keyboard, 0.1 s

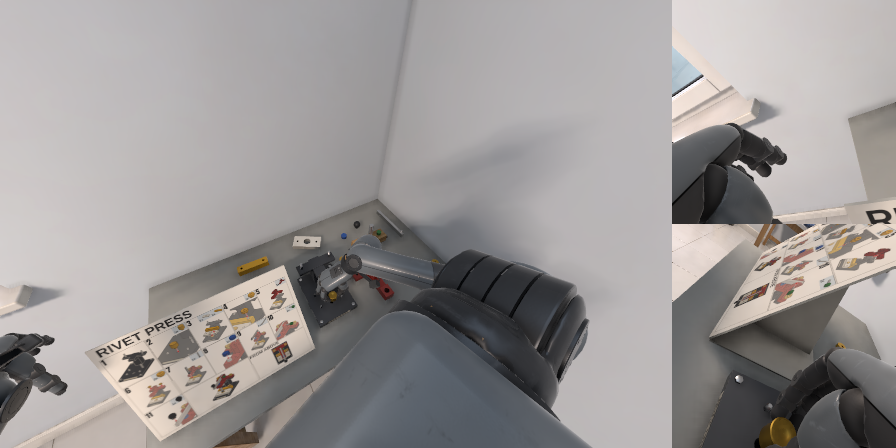R -9 700 338, 1 100 0, -97 1 -25, 20, tips 17 29 123, 25 65 125, 6 65 125, -14 60 121. L -545 491 95, 1 100 1, 82 0 -58, 96, tips 17 13 122, 29 -106 123, 6 -107 125, -18 -107 121. Base. Head -44 47. Camera 1548, 0 73 69, 100 0 0

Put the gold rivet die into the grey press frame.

R> f4 x15
